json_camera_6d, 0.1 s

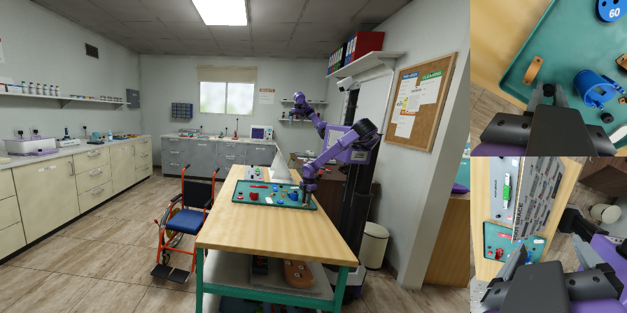R 495 -265 1596, -5 97 22, 92 -3 39, 94. L 430 274 1195, -6 97 22, -40 -23 89, 24. Base. Camera 523, 5 -97 -22
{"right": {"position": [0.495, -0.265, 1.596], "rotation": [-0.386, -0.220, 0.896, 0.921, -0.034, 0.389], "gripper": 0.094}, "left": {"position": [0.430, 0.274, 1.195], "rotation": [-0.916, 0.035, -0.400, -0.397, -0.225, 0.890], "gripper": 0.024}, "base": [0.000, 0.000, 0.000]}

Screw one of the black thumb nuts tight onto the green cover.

{"right": {"position": [0.495, -0.265, 1.596], "rotation": [-0.386, -0.220, 0.896, 0.921, -0.034, 0.389], "gripper": 0.094}, "left": {"position": [0.429, 0.258, 1.191], "rotation": [-0.911, 0.038, -0.412, -0.409, -0.224, 0.884], "gripper": 0.000}, "base": [0.000, 0.000, 0.000]}
